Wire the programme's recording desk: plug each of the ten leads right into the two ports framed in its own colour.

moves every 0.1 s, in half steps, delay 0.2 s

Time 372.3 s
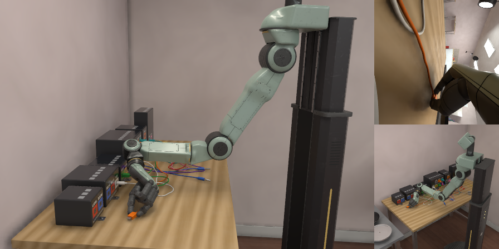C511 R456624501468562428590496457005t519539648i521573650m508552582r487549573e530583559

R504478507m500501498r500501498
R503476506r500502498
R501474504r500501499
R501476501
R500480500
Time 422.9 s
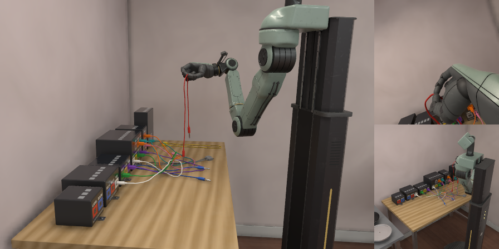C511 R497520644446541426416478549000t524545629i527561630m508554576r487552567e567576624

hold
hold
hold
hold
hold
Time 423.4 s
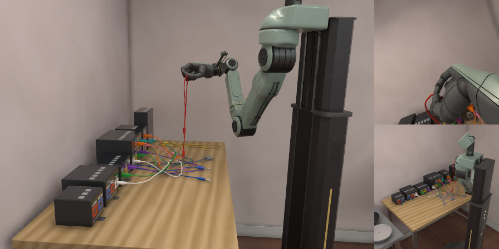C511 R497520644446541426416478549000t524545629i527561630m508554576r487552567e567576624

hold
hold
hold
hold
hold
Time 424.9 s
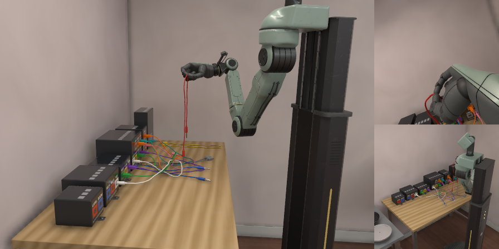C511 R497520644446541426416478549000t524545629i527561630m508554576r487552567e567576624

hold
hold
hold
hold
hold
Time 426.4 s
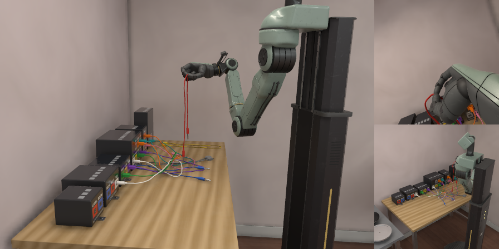C511 R497520644446541426416478549000t524545629i527561630m508554576r487552567e567576624

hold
R499482487499494501500
R497462475496486501500
R496444462496480501500
R493436451494476500500
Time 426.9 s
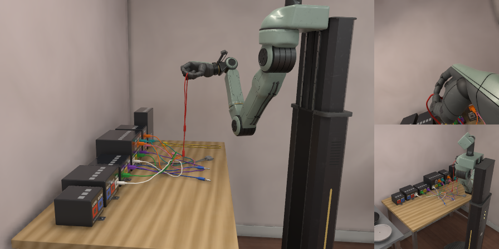C511 R497517642448540424414478546000t524545629i527561630m508554576r487552567e567575625

R490436434494474500500
R484442419496472501500
R481454408499474501500
R479466402499478501500
R479474400499478501500
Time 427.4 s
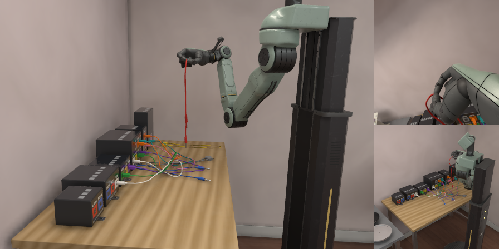C511 R495500621470537412405479524000t524545629i527561630m508554576r487552567e555566631

R479482397500478500500
R479490397501480501500
R477496395500478503500
R477500395497478503500
R476502397497478503500
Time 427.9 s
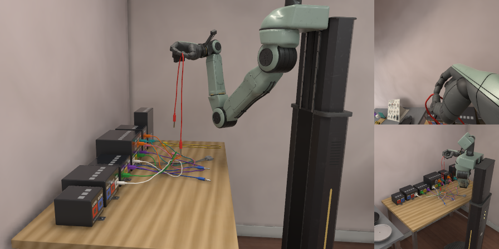C511 R490495595486538408403478506000t524545629i527561630m508554576r487552567e544566626

R476504397497478503500
R477508395497478503500
R477510395497478503500
R477512395499478501500
R476514397499480501500
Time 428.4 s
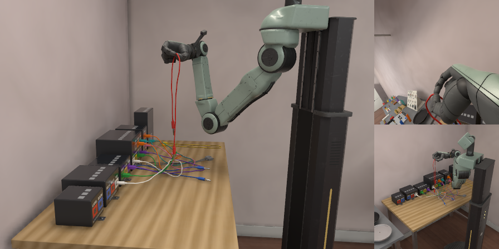C511 R484497563508535407405475482000t524545629i527561630m508554576r487552567e529570606

R473514397499482501500
R473516397500486500500
R471516398501488499500
R469518398504490499500
R469520398506494497500
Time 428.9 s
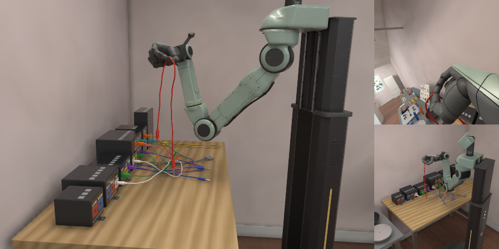C511 R478501534525535410409476466000t524545629i527561630m508554576r487552567e520572586

R467522400507496496500
R467522400507498496500
R466524401510500496500
R464526402511502494500
R464530402510502493500
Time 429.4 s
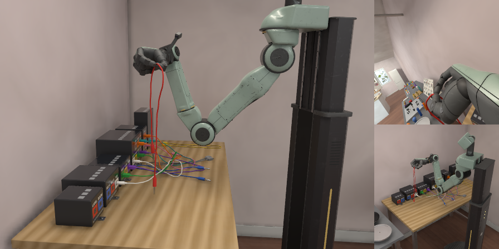C511 R471506508531539413411481459000t524545629i527561630m508554576r487552567e516571571

R466534407508500494500
R472536418508500494500
R477534432506500494500
R483534452501498493500
R489532469501496493500
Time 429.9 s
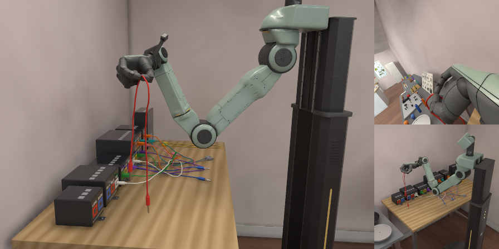C511 R463515483536544418411490456000t524545629i527561630m508554576r487552567e514569553

R493520487
hold
hold
R500500500
hold
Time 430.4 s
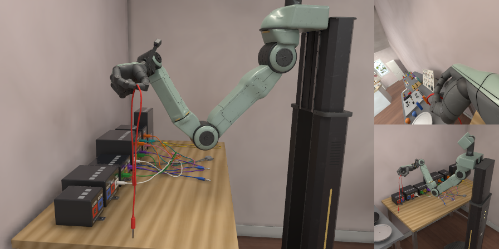C511 R461520477539543419411494454000t524545629i527561630m508554576r487552567e515570549

hold
hold
hold
hold
hold
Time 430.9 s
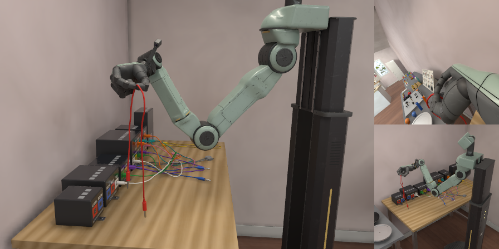C511 R461520477539543419411494454000t524545629i527561630m508554576r487552567e515570549

hold
hold
hold
hold
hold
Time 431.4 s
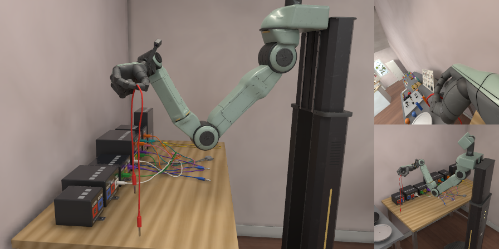C511 R461520477539543419411494454000t524545629i527561630m508554576r487552567e515570549

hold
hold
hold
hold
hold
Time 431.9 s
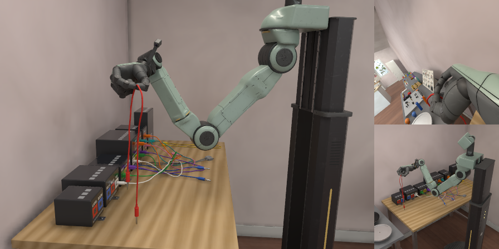C511 R461520477539543419411494454000t524545629i527561630m508554576r487552567e515570549

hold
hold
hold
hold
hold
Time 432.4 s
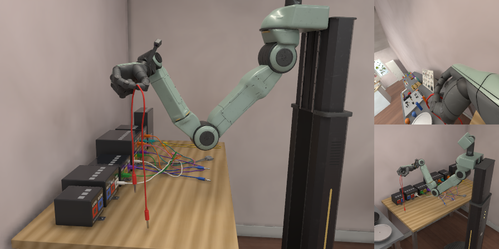C511 R461520477539543419411494454000t524545629i527561630m508554576r487552567e515570549

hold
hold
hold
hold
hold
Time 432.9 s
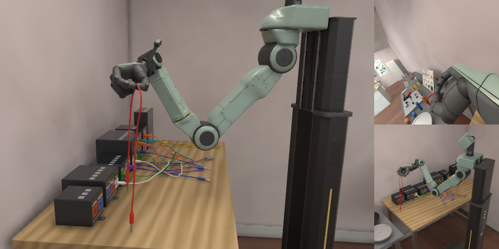C511 R461520477539543419411494454000t524545629i527561630m508554576r487552567e515570549

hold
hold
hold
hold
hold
